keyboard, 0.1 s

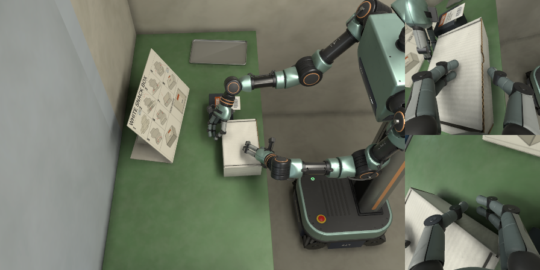R -37 1527 1007, -36 75 -56, -52 34 79, 14, tips 0 -17 145, 12 15 147, -12 15 147. L 135 1508 929, -31 57 76, 89 45 3, 55, tips 0 37 145, 12 -33 146, -12 -38 146. Base. Camera 2368, -5 83 55, 100 6 0

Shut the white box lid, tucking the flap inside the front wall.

R> r11 w9 L> d1 r6 z4 thumb 0 -2 0 index 0 -1 0
